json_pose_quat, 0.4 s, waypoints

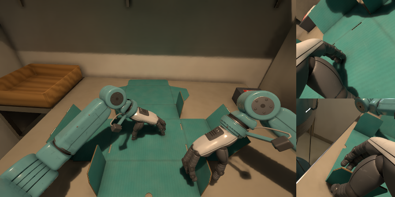R 363 -150 69, -34 0 -94, 4 100 -2, 41, tips 15 19 124, 21 75 125, 4 75 125. L 545 -2 15, 2 -3 -100, -21 98 -4, 96, tips 15 13 122, 21 -105 124, 5 -105 125. Base. Head 0 36. Camera 179 1 451, 81 0 -58, 0 -100 0
{"right": {"position": [0.363, -0.150, 0.069], "rotation": [0.172, -0.019, -0.985, 0.005], "gripper": 0.041, "thumb": [0.015, 0.019, 0.124], "index": [0.021, 0.075, 0.125], "middle": [0.004, 0.075, 0.125]}, "left": {"position": [0.545, -0.002, 0.015], "rotation": [0.010, -0.107, 0.994, -0.017], "gripper": 0.096, "thumb": [0.015, 0.013, 0.122], "index": [0.021, -0.105, 0.124], "middle": [0.005, -0.105, 0.125]}, "base": [0.000, 0.000, 0.000], "head": [-0.001, 0.622]}

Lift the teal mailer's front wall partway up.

{"right": {"position": [0.365, -0.151, 0.068], "rotation": [0.173, -0.019, -0.985, 0.004], "gripper": 0.036, "thumb": [0.015, 0.023, 0.124], "index": [0.021, 0.071, 0.125], "middle": [0.004, 0.072, 0.125]}, "left": {"position": [0.544, -0.001, -0.003], "rotation": [0.000, -0.108, 0.994, -0.001], "thumb": [0.016, 0.008, 0.124], "middle": [0.003, -0.113, 0.126]}, "head": [-0.001, 0.624]}
